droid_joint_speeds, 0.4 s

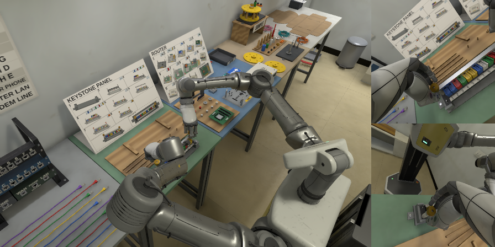R joints 95 50 -80 83 140 -90 -90, 609 -133 91, 0 0 -100, -78 62 0, 28, tips 15 29 134, 26 73 135, 6 73 135, -11 43 71. L joints 120 58 -120 129 57 -52 105, 608 105 91, 0 0 -100, -100 8 0, 29, tips 15 -29 134, 26 -73 135, 7 -73 135, -11 -43 71. Torso joints 585. Base. Camera 122 562 995, 43 -57 -71, -77 -64 5

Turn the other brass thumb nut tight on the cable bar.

[0.00, 0.04, 0.00, 0.05, 0.01, 0.07, 0.09, 0.82, 0.000, 0.008, 0.000, 0.000, -0.015, 0.000, 0.002, -0.016, 0.000, 0.000, 0.000, 0.000, -0.02, 0.03, 0.00, -0.01, -0.02, 0.07, -0.11, 0.82, 0.001, -0.010, 0.000, 0.000, 0.015, 0.000, 0.000, 0.019, 0.000, 0.000, 0.000, 0.000, 0.000, 0.000, 0.000, 0.000]
